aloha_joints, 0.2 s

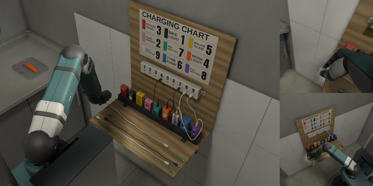R joints 67 62 100 -25 35, 329 -541 880, 38 -3 -92, -6 -100 0, 1, tips 16 35 124, 16 57 126, 7 45 63. Torso joints 784. Base. Camera -508 261 1989, 43 -60 -67, -82 -58 0
[1.162, 1.084, 1.754, -0.441, 0.605, 0.01, 0.016, 0.035, 0.124, 0.016, 0.057, 0.126, 0.007, 0.045, 0.063, 0.784, 0.000, 0.000, 0.000]

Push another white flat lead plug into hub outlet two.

[1.177, 0.943, 1.825, -0.331, 0.604, 0.00, 0.017, 0.046, 0.121, 0.018, 0.046, 0.122, 0.006, 0.045, 0.063, 0.784, 0.000, 0.000, 0.000]
